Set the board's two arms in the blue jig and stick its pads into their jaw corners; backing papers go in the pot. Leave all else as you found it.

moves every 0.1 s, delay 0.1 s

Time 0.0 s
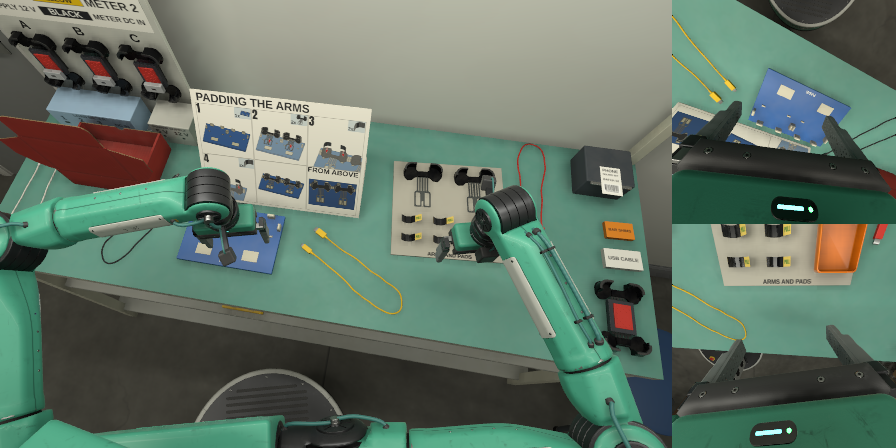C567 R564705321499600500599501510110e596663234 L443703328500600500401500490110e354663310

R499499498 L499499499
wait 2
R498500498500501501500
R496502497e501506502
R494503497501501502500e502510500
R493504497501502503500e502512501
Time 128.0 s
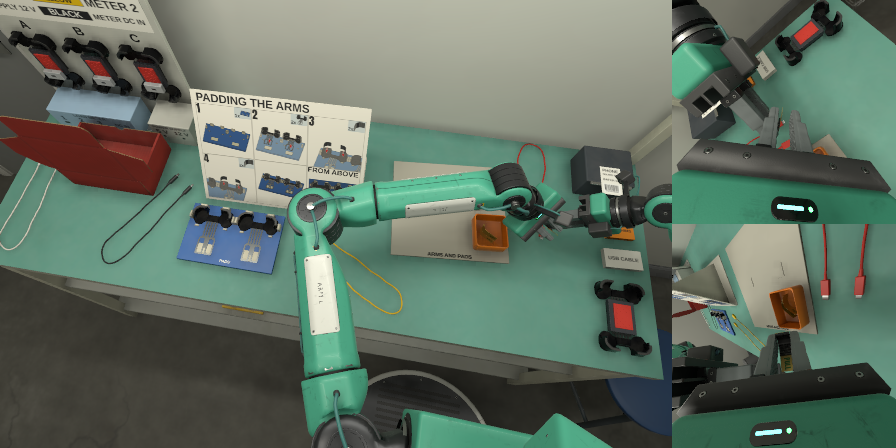C567 R615714344430570513569571487017e709691262 L617709337570570487438551441016e487681331

L504503498e505501501
Le503500500
hold
L498500499500500500484
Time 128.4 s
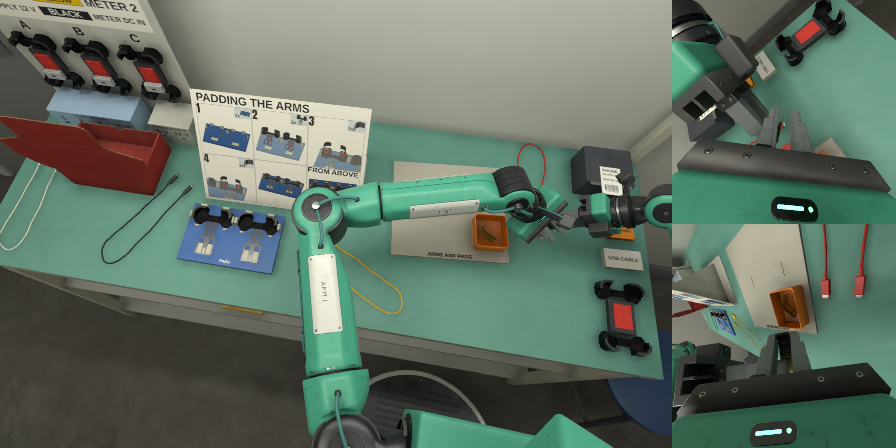C567 R615714344430570513569571487017e709691262 L618710337570570487438551441016e489681331

hold
L499499499
hold
hold
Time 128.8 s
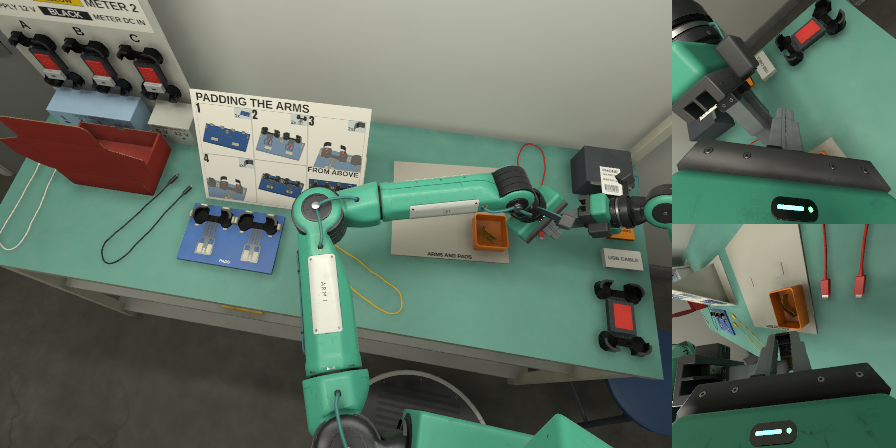C567 R615714344430571513569571487017e708691262 L618710337570570487438551441000e489681331

L497501498
L495503497
L493505496500500500500
L491506495
L490507495
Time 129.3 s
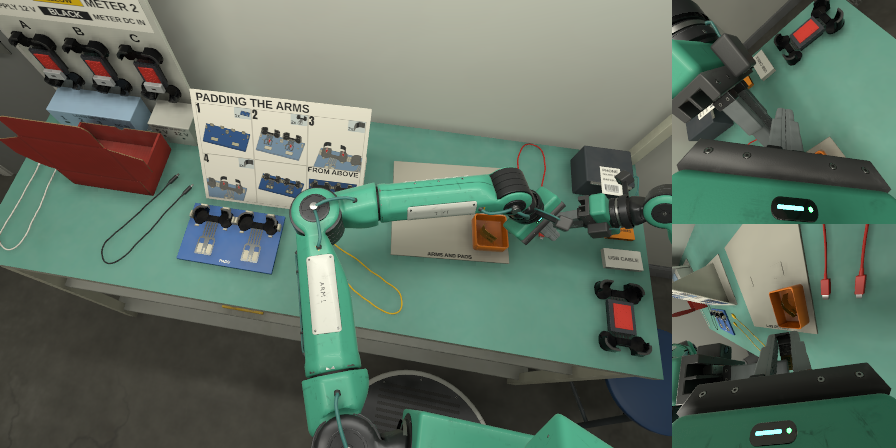C567 R615715344430571513569571487018e708691262 L617711336570570487438552441000e487682331

L488509496
L488510497
L490508497
L494504498
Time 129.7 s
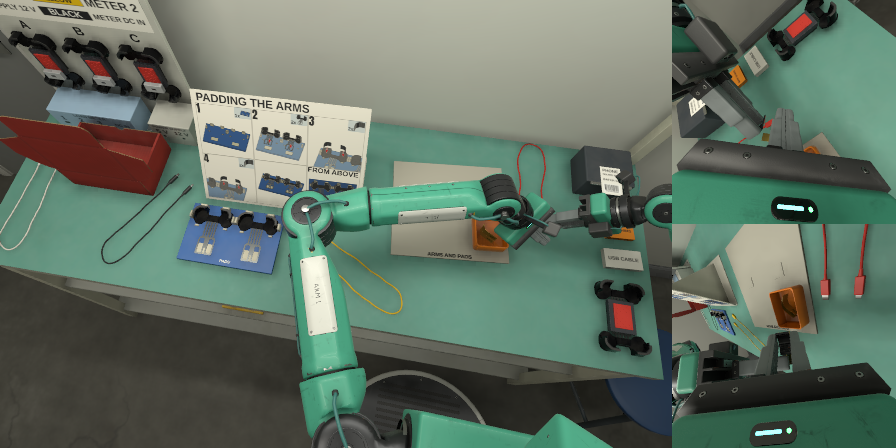C567 R615714344430571513569571487017e709691262 L613715335570570487438551441000e483684330

hold
L499499499
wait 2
L497500500500499501500
L495502502499498504500
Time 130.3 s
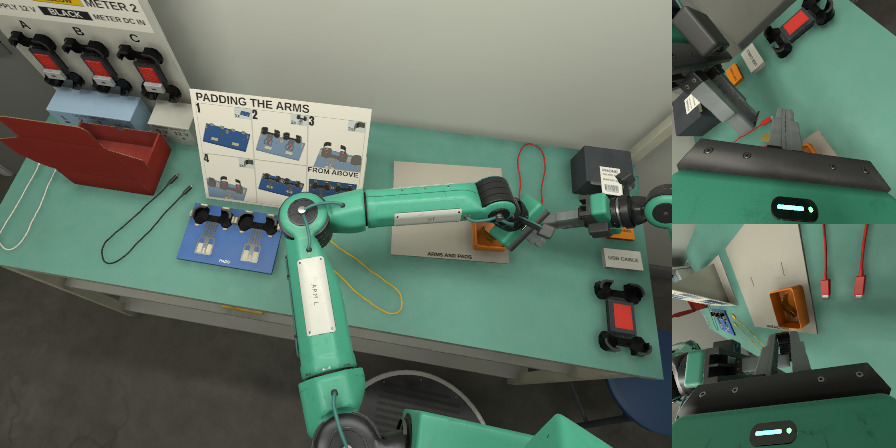C567 R615714344430570513569571487017e709691262 L612716335570570487438551441000e482685330

L490505506498496508500
L487508509497494511500
L484511512497492513500
L482511512497492515500
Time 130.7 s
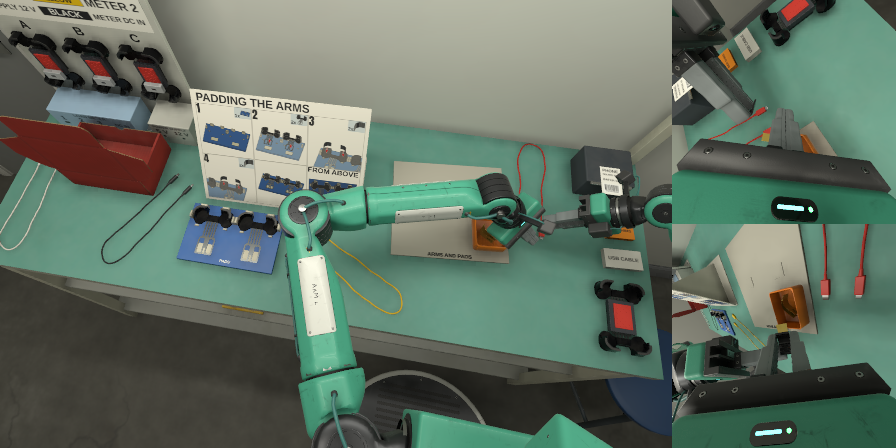C567 R615714344430570513569571487017e709691262 L608719337563576488436543436000e482682330

L481512513497491516500
L481511513497490515500
L482512512498490515500
L484513510499491514500
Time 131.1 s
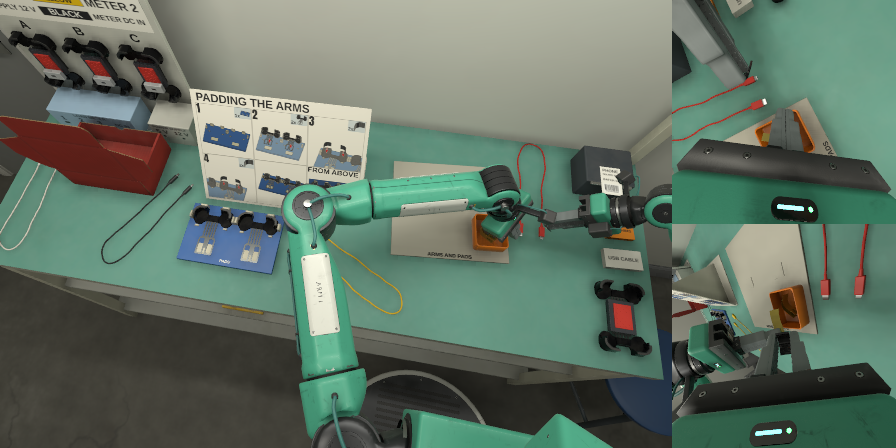C567 R615714344430570513569571487017e709691262 L601724343547588491438525425000e484676330

L488517507500494510500e509496501
L492520505500497505500e505503501
L495518502e503508501
L497515500500499500514e500507500
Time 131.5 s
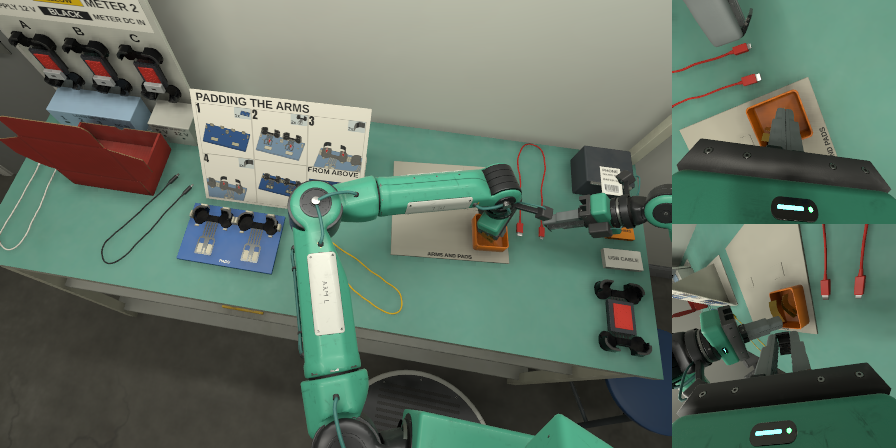C567 R615714344430570513569571487017e709691262 L596731346534594493443515419000e487674330

L499507499e500503500
L499501499e503504501
Le503502501
L499499499
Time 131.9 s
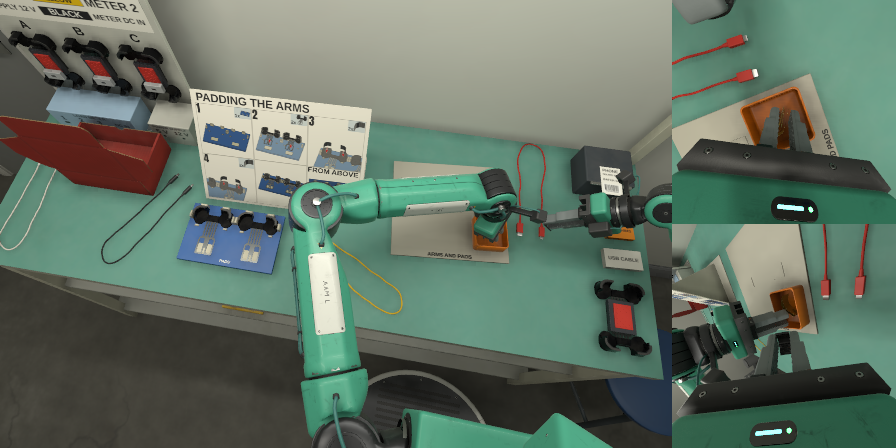C567 R615714344430570513569571487017e709691262 L596735346534594494443515419014e486675330

L499493499
L500486499
L502478499499499499500
L504474499498497497535
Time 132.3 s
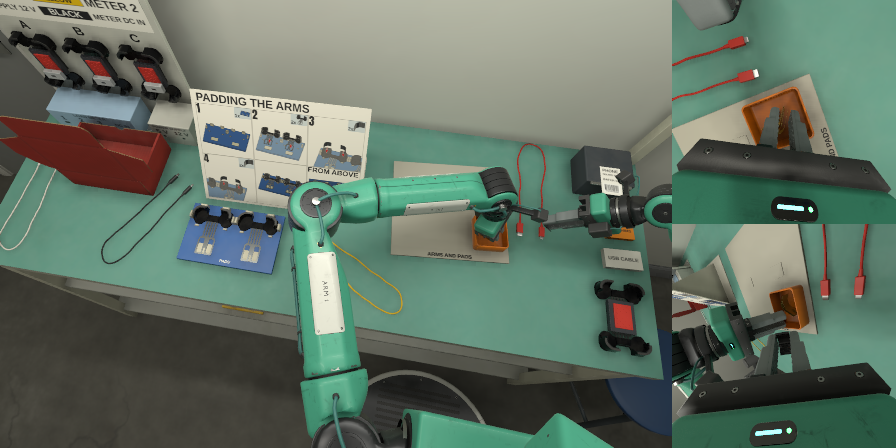C567 R615714344430570513569571487017e709691262 L595733346534594494443515419014e486674330

L507476499496493494500
L509481499493490491500
L511484499491488489500
L512484499491488488500
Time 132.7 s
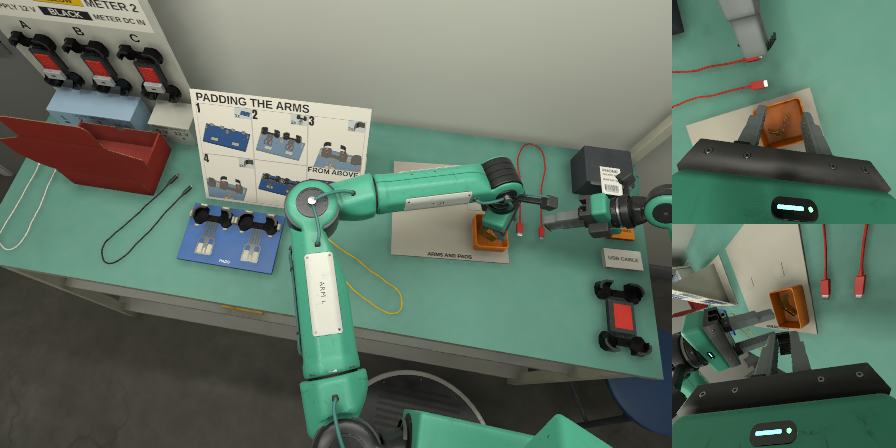C567 R615714344430570513569571487017e709691262 L599723346543590492452515413049e485673330

L513483498491488488500
L512483498490488488500
L512485498489489488500
L513485498489491489500
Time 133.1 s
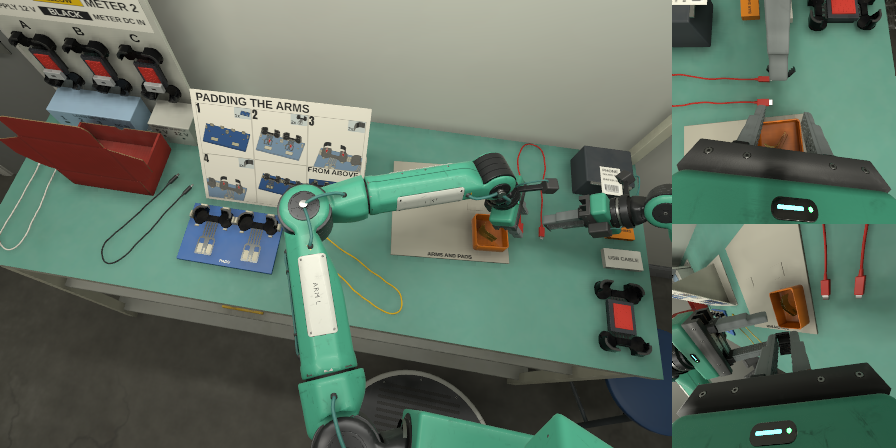C567 R615714344430570513569571487017e709691262 L604717346559580489471509405049e482676330

L514486498492493492500
L515487497495496495500
L515488496498498498500
L512491496
